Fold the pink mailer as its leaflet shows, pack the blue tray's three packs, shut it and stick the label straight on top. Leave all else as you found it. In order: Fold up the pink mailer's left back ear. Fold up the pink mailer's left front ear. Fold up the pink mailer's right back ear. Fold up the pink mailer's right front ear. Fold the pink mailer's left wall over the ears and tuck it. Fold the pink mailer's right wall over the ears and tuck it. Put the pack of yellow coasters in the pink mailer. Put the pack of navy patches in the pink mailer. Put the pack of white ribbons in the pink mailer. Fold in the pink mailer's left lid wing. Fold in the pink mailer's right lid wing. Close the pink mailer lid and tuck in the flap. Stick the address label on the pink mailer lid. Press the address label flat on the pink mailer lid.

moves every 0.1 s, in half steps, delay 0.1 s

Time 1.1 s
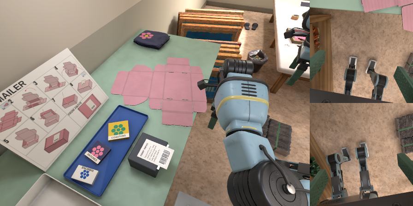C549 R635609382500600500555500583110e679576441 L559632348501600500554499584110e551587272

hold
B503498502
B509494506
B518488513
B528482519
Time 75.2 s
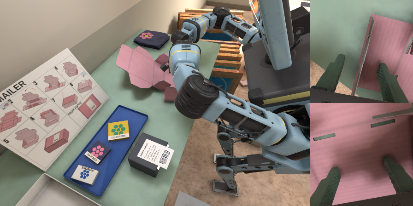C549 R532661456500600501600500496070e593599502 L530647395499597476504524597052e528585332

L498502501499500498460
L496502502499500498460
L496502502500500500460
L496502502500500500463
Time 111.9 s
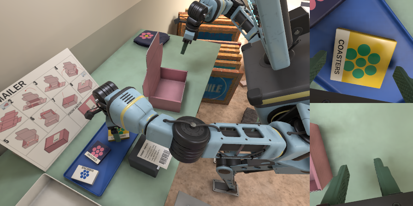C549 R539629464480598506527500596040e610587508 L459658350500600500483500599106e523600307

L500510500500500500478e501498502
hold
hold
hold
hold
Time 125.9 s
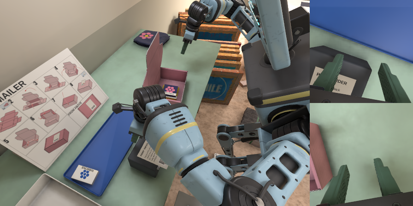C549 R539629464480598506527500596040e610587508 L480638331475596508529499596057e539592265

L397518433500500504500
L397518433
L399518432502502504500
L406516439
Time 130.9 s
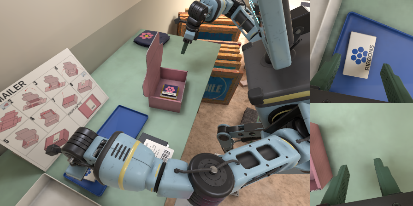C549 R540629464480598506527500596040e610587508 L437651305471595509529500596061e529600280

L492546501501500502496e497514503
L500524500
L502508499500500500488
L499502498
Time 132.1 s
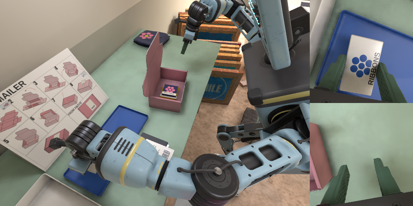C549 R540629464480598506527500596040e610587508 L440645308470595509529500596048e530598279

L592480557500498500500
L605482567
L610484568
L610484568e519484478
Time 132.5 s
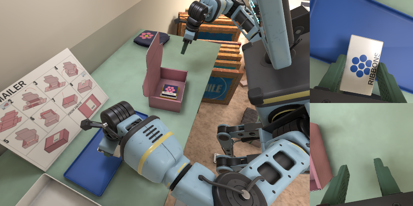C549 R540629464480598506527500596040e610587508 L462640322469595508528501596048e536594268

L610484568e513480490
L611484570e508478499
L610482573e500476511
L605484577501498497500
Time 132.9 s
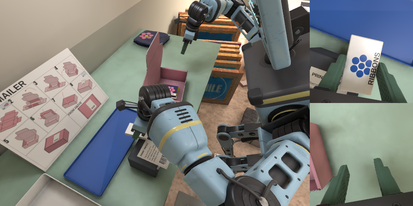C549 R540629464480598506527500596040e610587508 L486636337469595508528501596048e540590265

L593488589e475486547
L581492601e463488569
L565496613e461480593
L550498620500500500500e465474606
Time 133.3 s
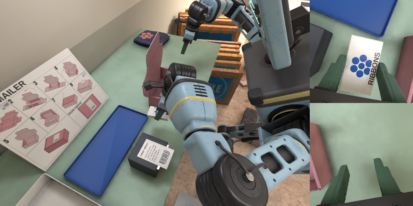C549 R539629464480598506527500596040e610587508 L505633357470595508527500596048e535586274

L539502625e471476619
L533500626e479480624
L533502626e488486624
L533502626e498490626
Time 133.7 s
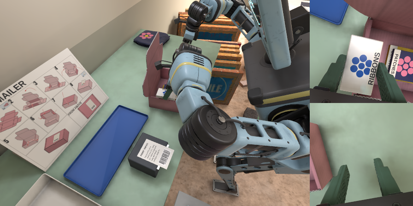C549 R539629464480598506527500596040e610587508 L513633384470595508526501596048e529580300

L531502626e508494628
L528500610
L517500561503500501500
L503500516
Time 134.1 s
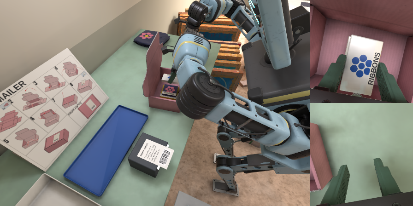C549 R540629464480598506527500596040e610587508 L520634409470595508527501596048e529579326

hold
hold
hold
L495552502499498498500
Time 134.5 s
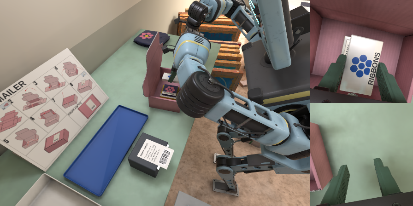C549 R539629464480598506527500596040e610587508 L520634410470595509526500596048e530579328

L491600504
L493596503e487544510
L496556502e494522507
L502526499e498510505
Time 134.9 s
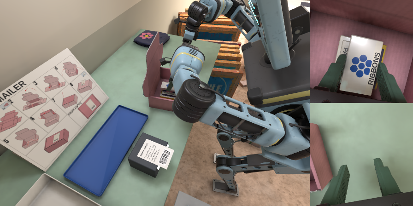C549 R539629464480598506527500596040e610587508 L518650410471595508525500597048e527587330

L502512499500500500518
L500504500
hold
hold
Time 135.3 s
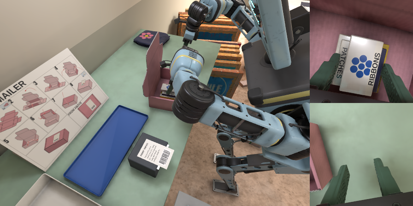C549 R539629464480598506527500596040e610587508 L518653410471595508525500597066e527588330

L500492500
L500448500
L498402495
L494398468502500495500e508454459
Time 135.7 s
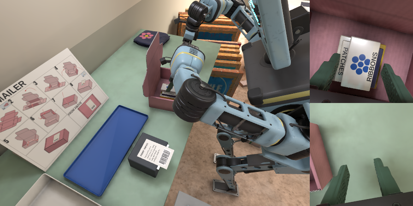C549 R539629464480598506527500596040e610587508 L518648410471595508525500597066e527587330

L486424436505500487500e497472422
L479456406509502481500e490498390
L474480391512502477464e490522371
L470492386513502481500e499530367
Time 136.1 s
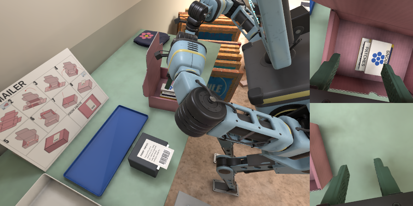C549 R539629464480598505527500596040e610587508 L515631395481597513526492596064e527581314

R499500492501500502500 L464492387515504484500e511530370
R486508449503500512500e466506487 L458490389518504487500
R473516402506500524500e437506474 L451490393519504489469
R467522379508500527500e420490455 L437490406521506488500
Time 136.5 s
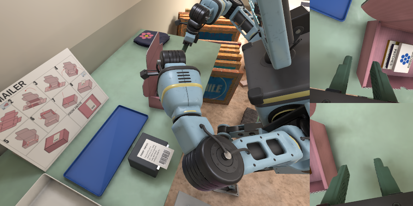C549 R537631456474596507527500596040e607587507 L507629370492596526527477594023e530588285

R468528385508500527500e421482448 L422490426522506486500
R476560432504500518500 L409494464519504483500
R485590481501500506492 L401498505516502482500
R492576506 L413502551513502481500
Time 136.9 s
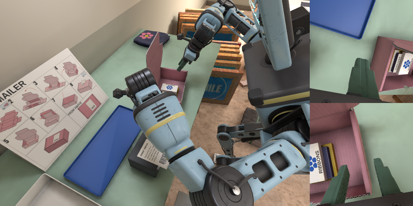C549 R531640437459590512527499596040e592587498 L489627357504591541526459588000e533595274

R497534503497500499473 L438502581512500483500
R500506500 L482504600508500490500e474500589
R502502499500500500500 L523504608e484494571
L550504572e498496519
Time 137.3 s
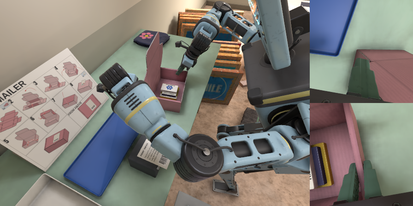C549 R531648437460591511527500596009e590592498 L479628371513587548522450584000e525597292

L561504514e507500468
R500502500500500500497 L559502484504500514500e516500433
R500502500500500500497 L555500486506500528500
R501502502500500500497 L553500500506498541500
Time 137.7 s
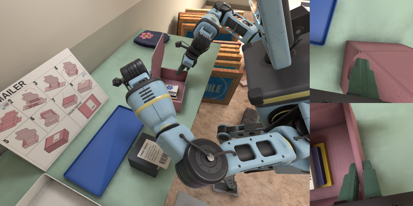C549 R531648437459591511527500596009e590592498 L492628378507587550525450583000e526597289

L550500513501498550500
L547500525494496553500
L538500535487490554500
L528498542484486547500
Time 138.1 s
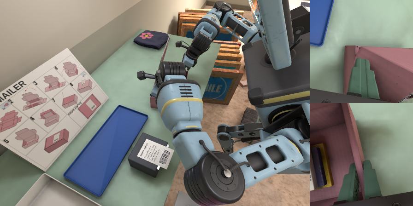C549 R531648437459591511526500597009e591592499 L501628381473584547539465585000e530593280

L520498544482484539500e489454573
L511500548483486530500e491456586
L503502551485488520500e492466589
L488500547487488515500
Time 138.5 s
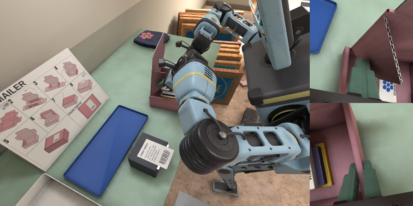C549 R531648438459591512527500596009e591592499 L505628390446578531535487593000e528584293

L480500542491490513500
L471500537493492510500
L461500531494492507500
L460502523494494505500
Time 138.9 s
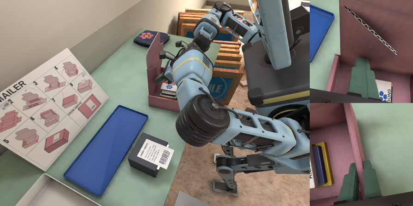C549 R531648438460591512528500596009e590592498 L500628398438575522529496596000e527581308

L466504513495494502500
L496502502496496500500
L533498490496498495500e505486498
L564498482496500486500e508478490
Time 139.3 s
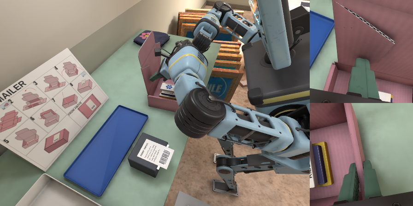C549 R531648438460591512528500596009e590592498 L497628400437576516525501597000e527581314

L581500476495500480500
L591502474495500478500
L591504474495500478500
L562502481495500485500
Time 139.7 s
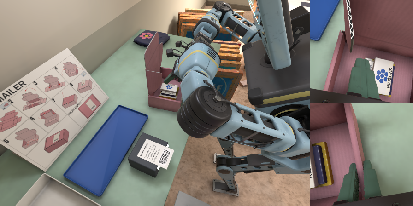C549 R531648438459591512527500596009e590592498 L515628395447584514525500597000e529578312

L524500491
hold
R500502500500500500497
R500502500500500500497
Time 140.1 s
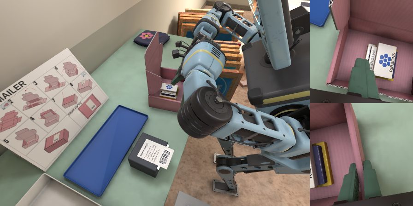C549 R531648437459591512527500596009e590592498 L520628393451587512526500597000e529577311

R500502500500500500497
R500502500500500500525 L499502498499500498540
R498500501 L492516462499500492500e498508461
R496494502 L482536418497500484500e497522416
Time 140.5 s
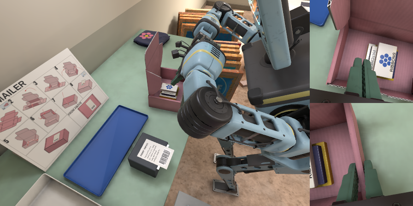C549 R531648438460591512527500596019e590592498 L520629392453587512526501597009e529578311

R501452497 L480572428496500486500
R506406499500500500496 L484602470
R506414537487496495500e551474525 L493580499499500498492
R500452581472492486500 L499536503500500500467
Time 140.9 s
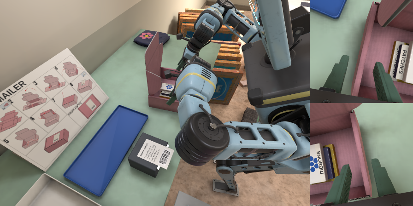C549 R531638437459591512527500596033e592588498 L516643381459591510526500597040e527586299

R495474605461490482500 L501508502
R492480607460490481470 L499504503
R474480597461492482500
R454484587464492483500
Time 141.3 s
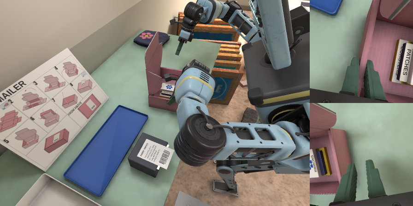C549 R531630457471595486522521595016e608593509 L517648381459591510526500597009e526589300

R436490567469494485500e460510485 L497502499500500500497
R421496543475496489500e433500469 L497502499500500500497
R412498518479498492500e418500456 L499502498500498500497
R410502481481500493500e409502445 L500502500500498500497
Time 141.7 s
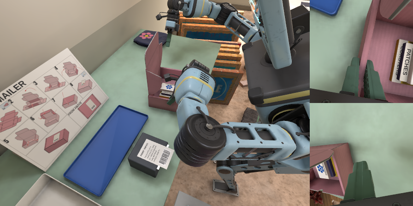C549 R516627473483590460522543587000e601596506 L516648381459591511526500597009e526588300

R421504446486500493500 L500502500500500500497
R446506410 L500502500500500500497
R481506401
R525504434
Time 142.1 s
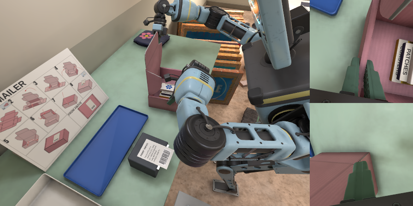C549 R502628459487587452523550583000e584597495 L516648381459591511526500597009e526589300

R556502473501502506500
R560500486504502518500e570498552
R553500480511500530500
R543502469523500540500
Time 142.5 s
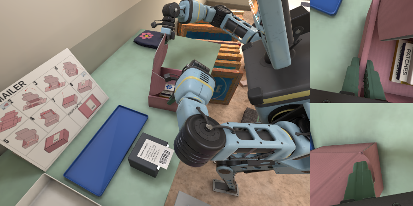C549 R512628452478586454519550585000e592597501 L516648381459591511527500596009e526589299

R533500461529504544500
R522500452534508542500
R511502451538512535500
R500502452538514526500
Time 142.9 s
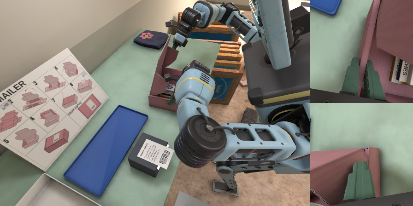C549 R518628444450583477510533594000e603595507 L517648381459591512527500596009e526589299

R490502454533514520500
R481500454526514514500
R473500460522514510500
R464500470519512507500
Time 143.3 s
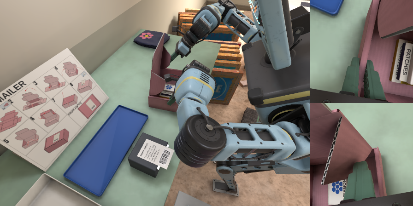C549 R516628436438578499517514598000e594588500 L516648381459591511526500597009e526589299

R458500480513508505500e455480454
R453502488511506504500
R453502497508506503500
R458504504507506501500
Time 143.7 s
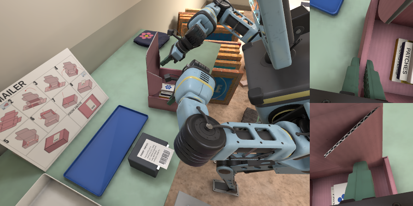C549 R507628431435575513524503597000e584584490 L516648381459591510525500597009e526588300

R475502507505506498500
R511500500502504495500
R545498488499502492500
R572498480495500485500
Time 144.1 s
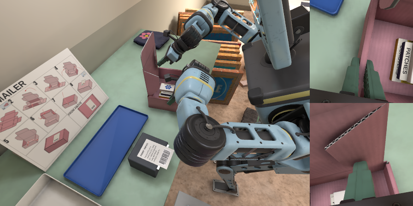C549 R504628432437575518527500596000e581584486 L516648381459591510525500597009e526588300

R588500475495498478500 L500502500500502500515
R594504475494500476500e517482508 L500498500
R582496478490508478500e513478500 L500486500504500498500
R548472485482530480500 L504456498515500495500
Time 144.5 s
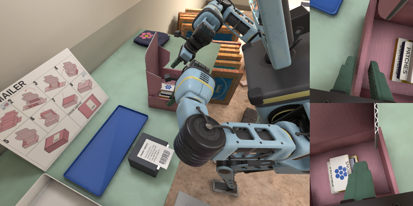C549 R521629427447584515527500596000e584581488 L516648381459591511526500597024e526589300

R513448490475552483500 L505442496531502490500
R497440488472560482500 L503460488548502480500e521526401
R496438486471562485500 L500488487556504468476e526554383
R494436487472562486500 L499504492551512457500
